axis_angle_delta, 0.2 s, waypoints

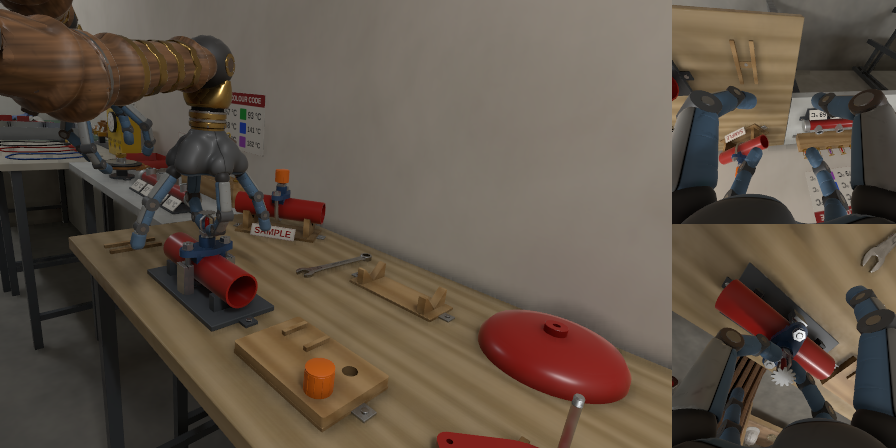R 532 45 997, 0 -1 -100, -8 -100 1, 14, tips 0 -17 162, 116 0 177, 0 17 163, -115 0 177. L 500 406 1086, 39 15 -91, -70 69 -19, 110, tips 0 65 179, 64 0 179, 0 -65 179, -65 0 178. Base. Camera 199 -593 1238, 69 67 -29, 71 -69 9

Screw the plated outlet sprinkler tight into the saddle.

right position: -0.1 0.0 -0.1; rotation: 0.00 0.00 -1.00 22.5; gripper: 0.0; thumb: 0.0 0.7 -0.5; index: 0.0 0.0 0.0; middle: 0.1 -1.3 -0.9; ring: 0.0 0.0 0.0
left position: 0.0 0.0 0.0; rotation: 1.00 0.04 -0.05 0.1; gripper: 11.0; thumb: 0.0 0.0 0.0; index: 0.0 0.0 0.0; middle: 0.0 0.0 0.0; ring: 0.0 0.0 0.0
base: 0.0 0.0 0.0
